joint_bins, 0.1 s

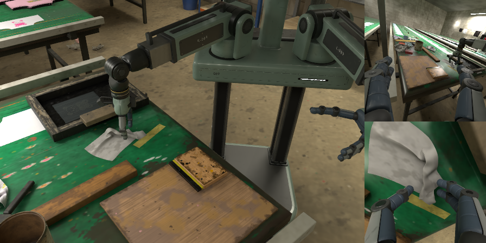R joints 45 84 63 -1 -85 126, 382 -511 37, -2 0 -100, -99 -16 2, 47, tips 0 -33 146, 12 31 147, -12 32 147. L joints 19 82 54 84 -90 2, 568 94 239, 31 -95 -10, -93 -32 19, 126, tips 0 75 145, 12 -74 147, -12 -74 147. Torso joints 623. Camera 1244 -193 747, -79 -11 -60, -13 99 0

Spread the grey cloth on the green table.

128 126 129 128 130 128 96 128 128 128 128 128 128 128 128 128 128 128 128 128 128 128 255 128 128 128 128 128 128 128 128 128 128
